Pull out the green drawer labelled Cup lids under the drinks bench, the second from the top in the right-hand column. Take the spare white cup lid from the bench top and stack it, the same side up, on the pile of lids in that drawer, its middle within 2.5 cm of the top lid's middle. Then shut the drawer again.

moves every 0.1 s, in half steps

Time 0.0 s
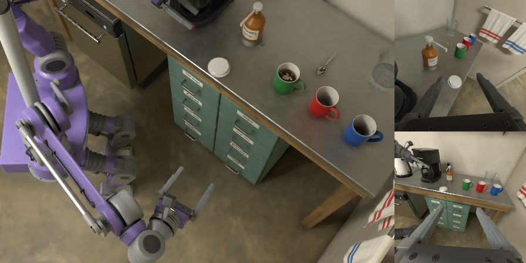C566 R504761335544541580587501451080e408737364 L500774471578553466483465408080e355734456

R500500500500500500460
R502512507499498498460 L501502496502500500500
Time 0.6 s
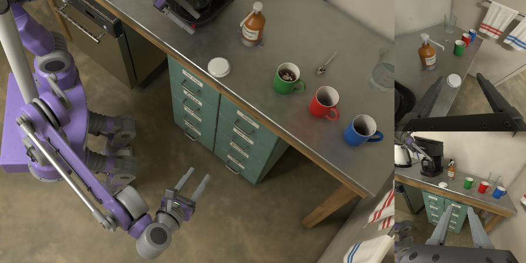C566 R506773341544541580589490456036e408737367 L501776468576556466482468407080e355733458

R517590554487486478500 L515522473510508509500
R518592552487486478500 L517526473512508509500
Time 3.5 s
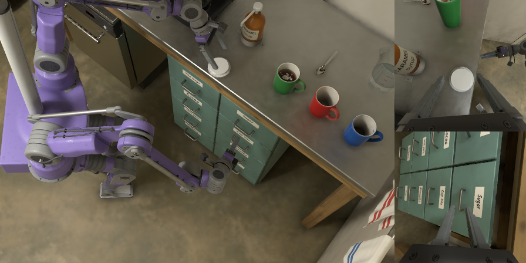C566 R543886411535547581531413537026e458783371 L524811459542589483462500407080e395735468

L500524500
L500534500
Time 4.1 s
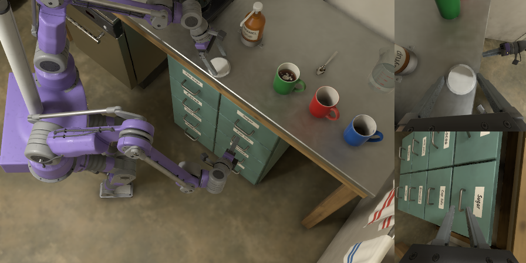C566 R543886411535547581531413537026e458783371 L524821459542589483462500407080e398735468

L500522500
L500516500
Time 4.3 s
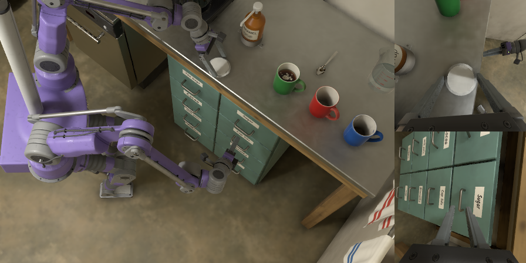C566 R543886411535547581531413537026e458783371 L524824459542589483462500407080e398736468

L500508500
hold
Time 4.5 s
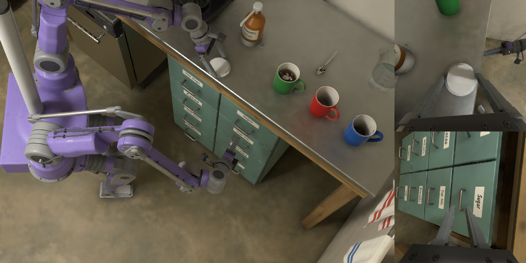C566 R543886411535547581531413537026e458783371 L524824459542589483462500407080e399736468

L500500500500500502497
hold
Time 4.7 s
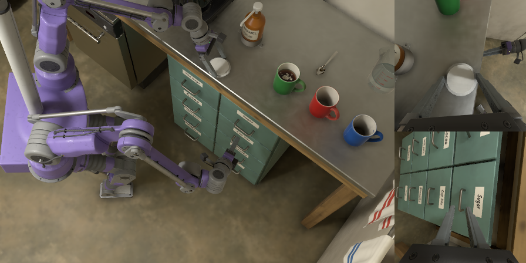C566 R543886411535547581531413537026e458783371 L524824459541589483462500407077e399736468

L500500500500500500497
hold
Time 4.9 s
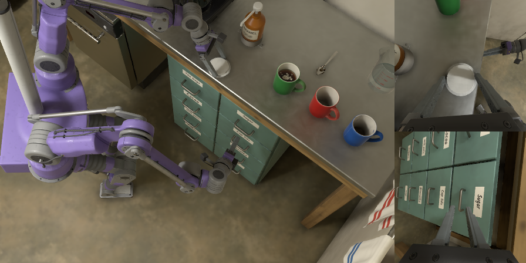C566 R543886411535547581531413537026e458783371 L524824459542589483462500407075e399736468

L500500500500500500497
hold
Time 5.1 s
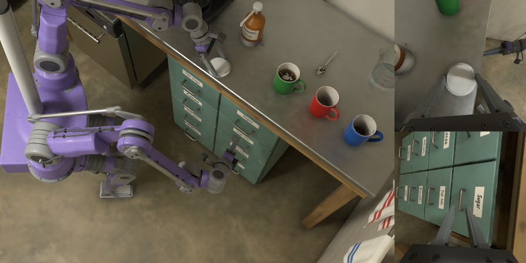C566 R543886411535547581531413537026e458783371 L524824459542589483462500407072e399736468

L500500500500500500497
hold
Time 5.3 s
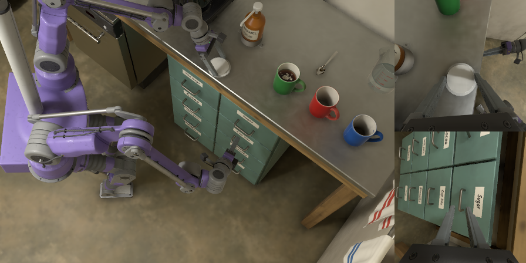C566 R543886411535547581531413537026e458783371 L523824459542589483462500407070e399736468

L500500500500500500497
hold
L500500500500500500497
L500500500500500500497
L500500500500500500497
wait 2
L499482498
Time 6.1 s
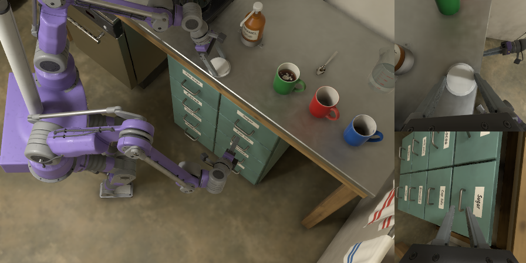C566 R543886411535547581531413537026e458783371 L524824459542589483462500407070e399736468

L496460493500502500500
L488446481500504500500
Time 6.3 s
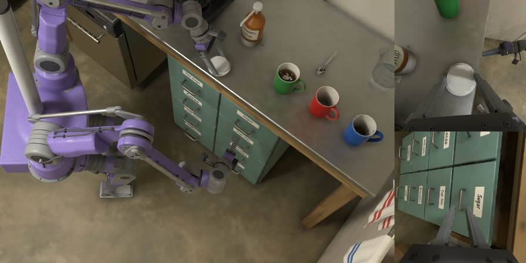C566 R543886411535547581531413537026e458783371 L523820458541589483462500408070e397735468

L480442464500506500497
L470458441502510500500
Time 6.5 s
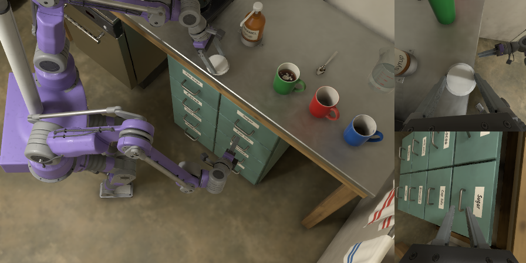C566 R543886411535547581531413537026e458783371 L521814454541589482460500408070e394734468

L460480422501516502500
L456496413500518502500
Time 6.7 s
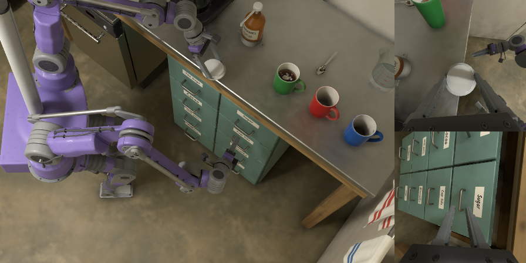C566 R543886411535547581531413537026e458783371 L517811446539590481455501411070e391733467

L456502411500518502500
L456504415501518502500
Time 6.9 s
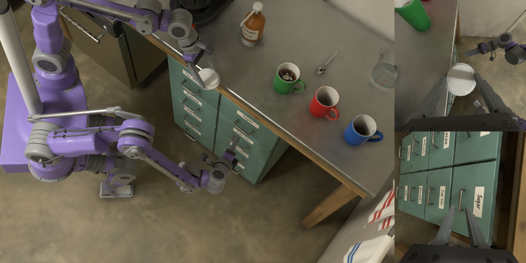C566 R543886411535547581531413537026e458783371 L513811439538590478450500413070e388733468

L460502422501518502500
L470502441500514502500
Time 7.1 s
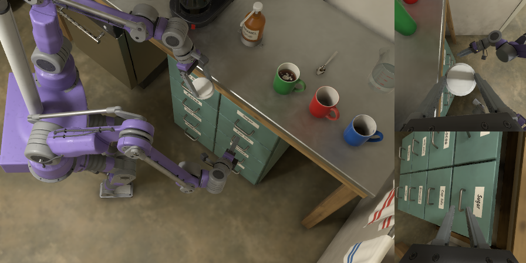C566 R543886411535547581531413537026e458783371 L508812430536591477444501417070e387733468

L481502460500508502500
L490502481
